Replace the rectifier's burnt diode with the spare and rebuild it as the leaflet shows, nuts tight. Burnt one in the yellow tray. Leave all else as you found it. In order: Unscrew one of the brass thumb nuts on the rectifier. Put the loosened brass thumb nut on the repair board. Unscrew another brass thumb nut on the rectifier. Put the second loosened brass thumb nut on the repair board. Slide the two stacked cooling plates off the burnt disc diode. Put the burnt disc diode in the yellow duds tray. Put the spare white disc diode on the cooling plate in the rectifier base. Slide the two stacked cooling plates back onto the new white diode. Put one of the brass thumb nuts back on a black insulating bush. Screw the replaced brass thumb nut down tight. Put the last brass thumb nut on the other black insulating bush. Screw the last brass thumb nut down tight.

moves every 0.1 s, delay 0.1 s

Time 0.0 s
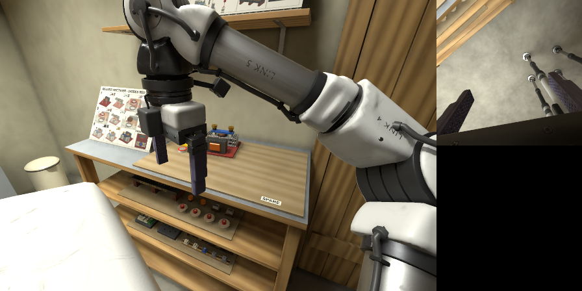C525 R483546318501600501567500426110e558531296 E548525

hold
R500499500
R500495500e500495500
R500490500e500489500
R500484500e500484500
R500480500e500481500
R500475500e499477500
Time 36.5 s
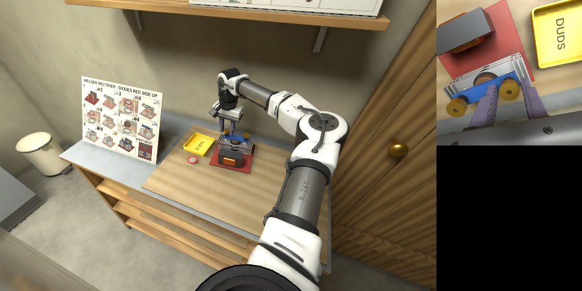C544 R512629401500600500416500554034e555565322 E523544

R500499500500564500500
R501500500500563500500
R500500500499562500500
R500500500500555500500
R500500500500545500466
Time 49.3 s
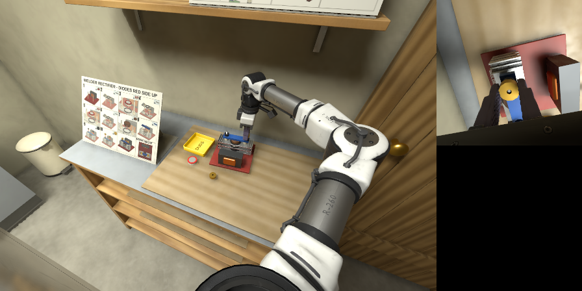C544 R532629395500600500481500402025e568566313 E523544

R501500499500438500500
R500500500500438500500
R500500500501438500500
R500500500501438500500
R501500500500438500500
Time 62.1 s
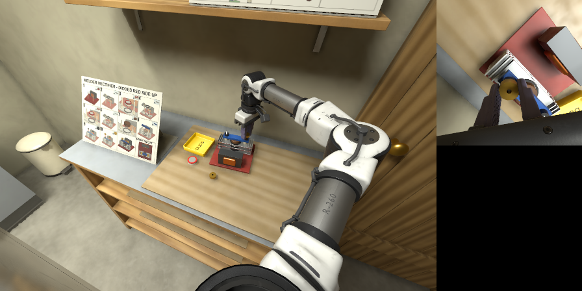C544 R532629395500600500434500425025e568565313 E523544

R501500499500436500500
R501500499500436500500
R501500499500437500500
R501500500500437500500
R501500500500436500500
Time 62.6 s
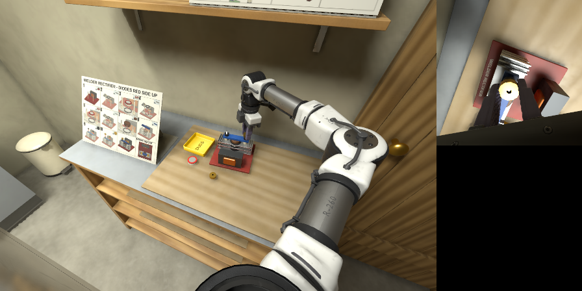C544 R532628395500600500539500408025e568567313 E523544

R501501500500436500500
R501501500500436500500
R501501500500438501500
R500501500500445501500
R500501500500456501510
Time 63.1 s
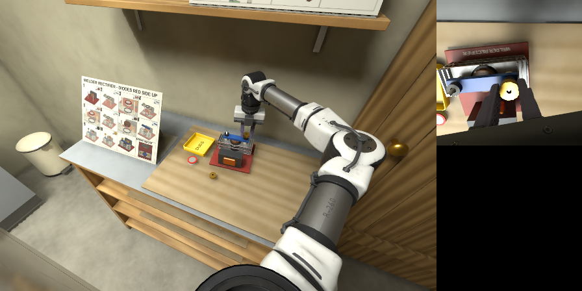C544 R532628395500600500600500493025e568570313 E523544

R500501500500473501509
hold
hold
hold
hold
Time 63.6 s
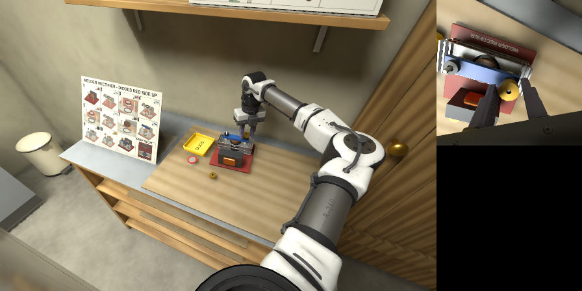C544 R533629395500600500597500525034e569571313 E523544

hold
hold
R500500500500516500500
R500499500500534500500
R500499500500550499500
R500500500500558499500
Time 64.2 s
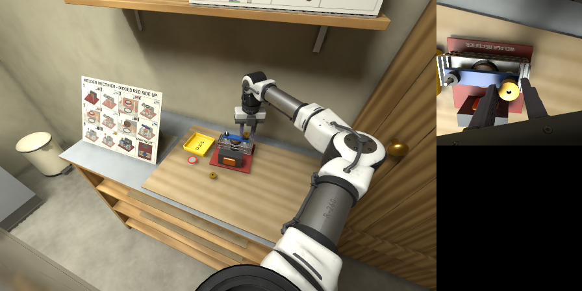C544 R532628395500600500600500495034e569570313 E523544

R500500500500562500500
R500500501500563501500
R500500500500564500500
R500500500500564500500
R500500500500564500500
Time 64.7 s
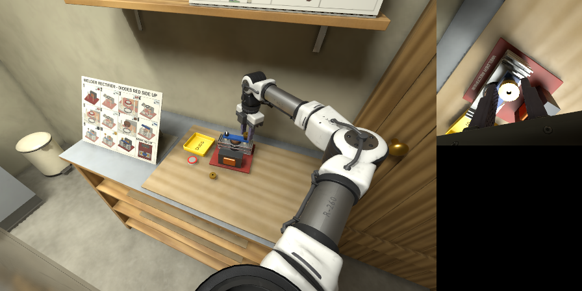C544 R532629395500600500541500409034e568568313 E523544

R500500500500564500500
R500500500500564500500
R500500500500563500500
R500500500500563501500
R500499500500564501500
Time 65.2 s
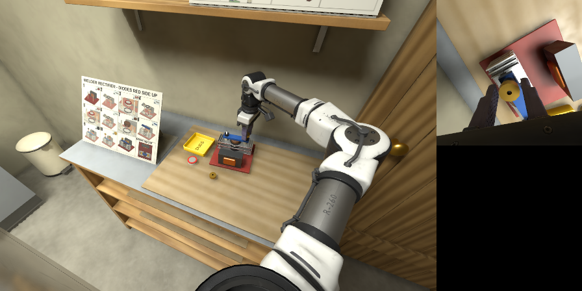C544 R533629395500600500436500423034e568565313 E523544

R500499500500564500500
R500500500499564500500
R499500500499563500500
R500500500500564500500
R500500500500564500500
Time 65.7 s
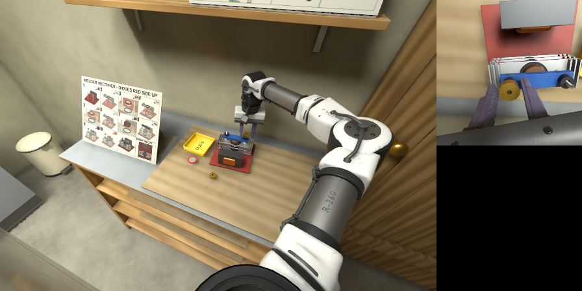C544 R532629395500600500403500523034e567562313 E523544

R500500500500564500500
R500500501500563500500
R500500500500563500500
R500500500499564500500e498496500
R500499500500562501500
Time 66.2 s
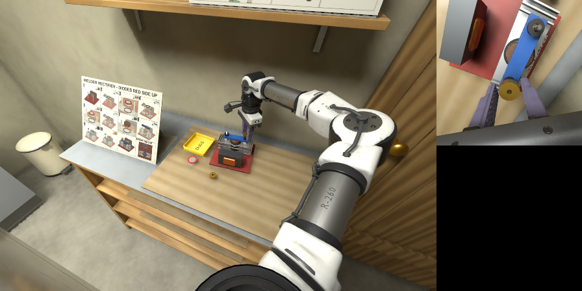C544 R533629395500600500478500598034e566557312 E523544

R500500500500555500500
R501500500500545500466
R499500500499526500500
R500500500500510500500
hold
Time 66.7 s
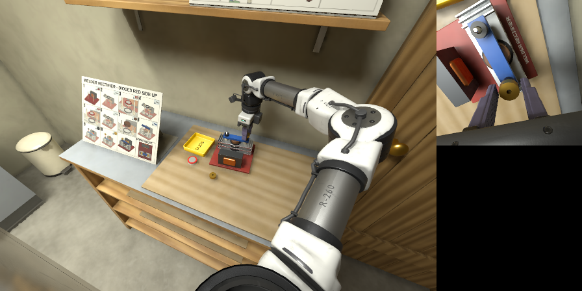C544 R532629395500600500550500586034e565555313 E523544

hold
hold
R500500500500497500500
R500500500500484500500
R500500500500468500500
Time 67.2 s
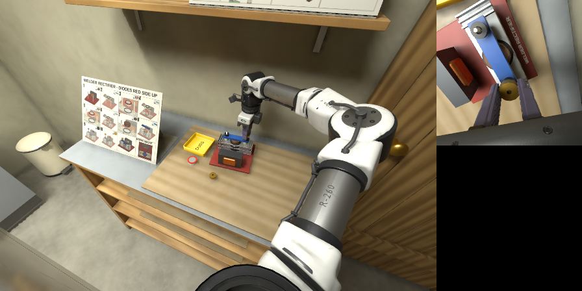C544 R532629395500600500548500588025e565555312 E523544

R500500500500452500500
R500500500500442500500
R500500500500437500500
R500500500500436500500
R500500500500436500500
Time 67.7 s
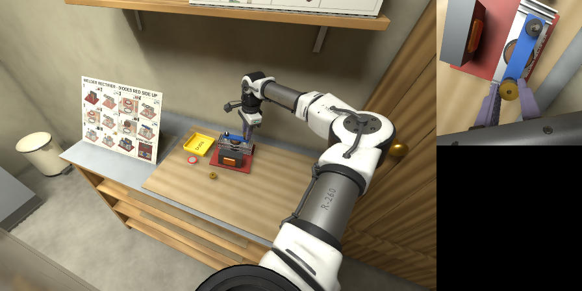C544 R532629395500600500460500591025e566559312 E523544

R500500500500436500500
R500500500501436500500
R500500500501437500500
R500500500501437500500
R500500500501436500500
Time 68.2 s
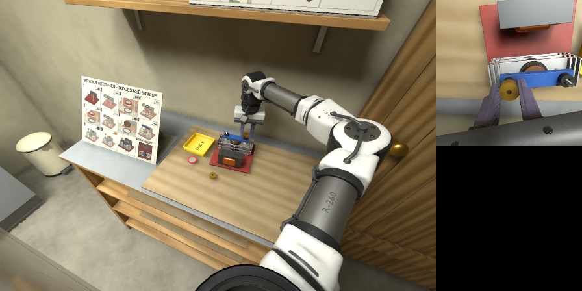C544 R532629395500600500400500504025e567563313 E523544

R500500500501436500500
R500500500500436500500
R500500500500436500500
R500500500501436500500
R500500500500436500500
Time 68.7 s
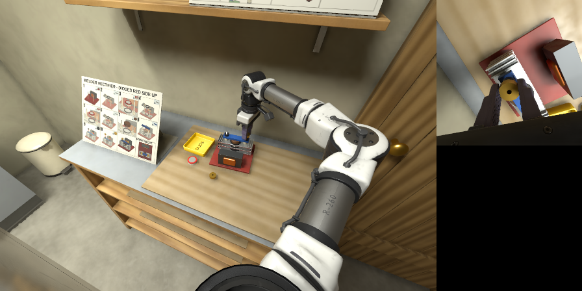C544 R532629395500600500453500412025e568566313 E523544

R500500500500436500500
R500500500500436501500
R500500500500437501500
R500500500501437500500
R500500500501436500500
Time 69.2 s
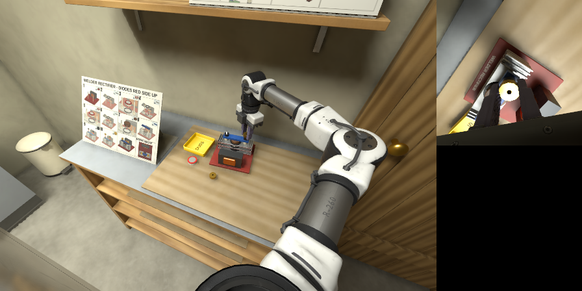C544 R532628395500600500558500419025e568568313 E523544

R500500500500436501500
R500500500500438501500
R500500500500445500500
R500500500500455500510
R500500500500473501509
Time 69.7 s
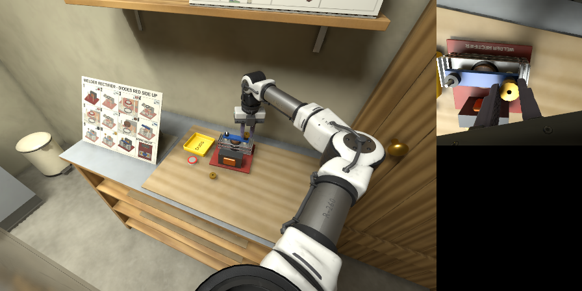C544 R532628395501600500600499509025e568570313 E523544

hold
hold
hold
hold
R500500500500514500500
R500500500500530500500
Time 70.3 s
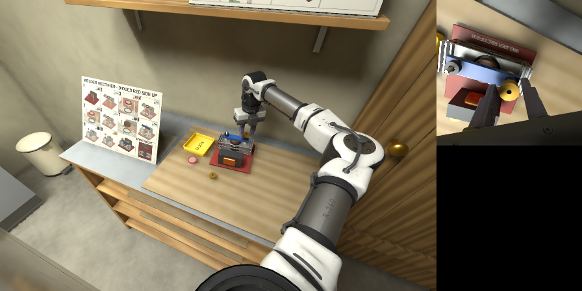C544 R532628395500600500597500524034e569571313 E523544

R500500500500545500500
R500500500500554500500
R500500500500558500500
R500500500500560500500
R500500500500560500500
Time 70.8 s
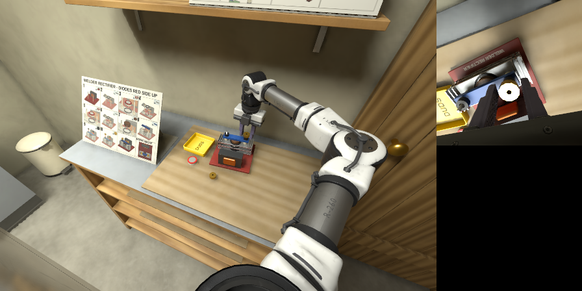C544 R532629395500600500581500442034e569569313 E523544

R500500500499560500500
R500500500499560500500
R500500500500560500500
R500500500500560500500
R500500500500560500500
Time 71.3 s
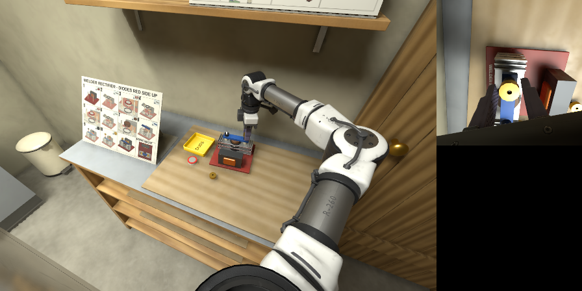C544 R532629395500600500490500401034e568567313 E523544

R500500500500560500500
R500500500500560500500
R500500499500560500500
R500499500500560500500
R500500500500560500500
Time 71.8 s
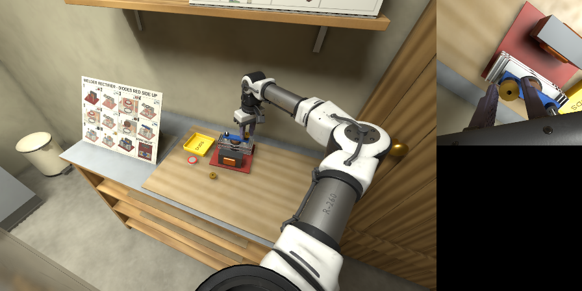C544 R532629395500600500408500460034e568564313 E523544

R500500500500560501500
R500500500500560501500
R501499500500560500500
R500500500499560500500
R499500500499558500500
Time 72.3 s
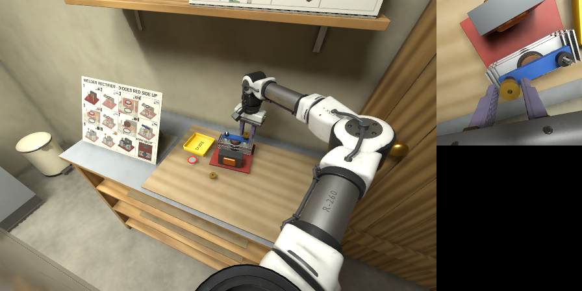C544 R533628395500600500420500560034e567561312 E523544

R500500500500550500500
R500499500500539500466
R500500500500523500500
hold
hold
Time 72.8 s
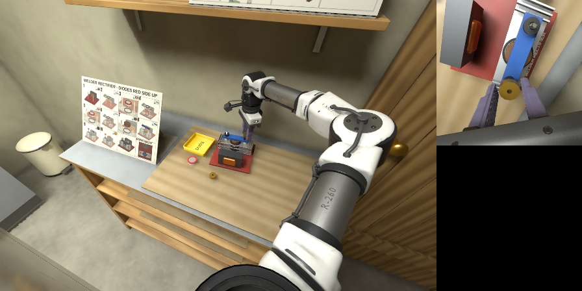C544 R532629395500600500475500597034e566558312 E523544

R500500500500500500500
hold
R500500500500498500500
R500500500500485500500
R500500500500470500500
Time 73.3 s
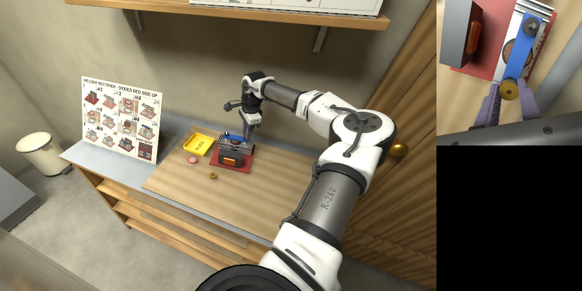C544 R532629395500600500473500596025e566558312 E523544

R500500500500455500500
R500500500500444500500
R500500500500439500500
R500500500501437500500
R500500500501437500500
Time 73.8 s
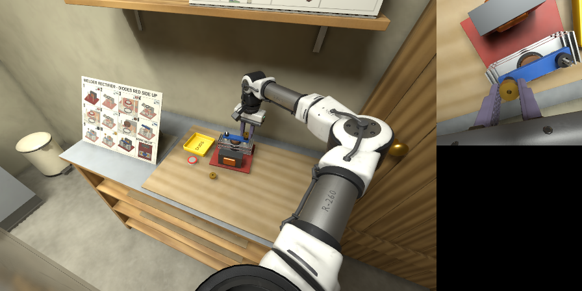C544 R532628395500600500408500540025e567561313 E523544

R500500500501438500500
R500500500501438500500
R500500500501437500500
R500500500501437500500
R500500500501438500500
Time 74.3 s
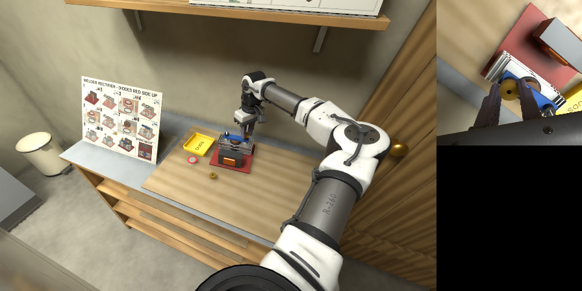C544 R532628395500600500423500437025e568564313 E523544

R500500500501438500500
R500500500501437500500
R500500500501437500500
R500500500501437500500
R500500500501438500500
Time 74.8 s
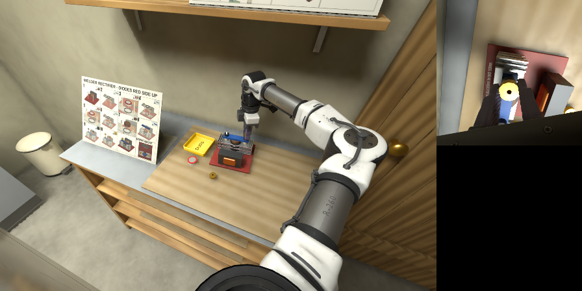C544 R532628395500600500521500402025e568567313 E523544

R500500500501438500500
R500500500501437501500
R500500500501439501500
R500499500501447500500
R500498500500459500500
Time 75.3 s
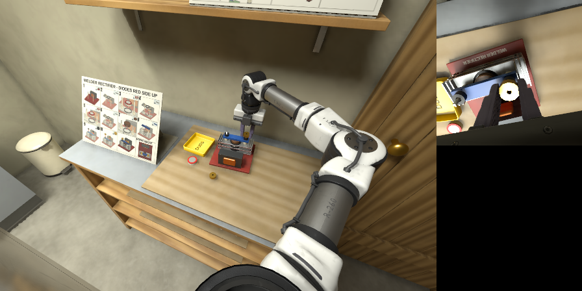C544 R532628395500600500596500472025e569569313 E523544

R500498500500476500500
hold
R500500500500498500500
hold
hold
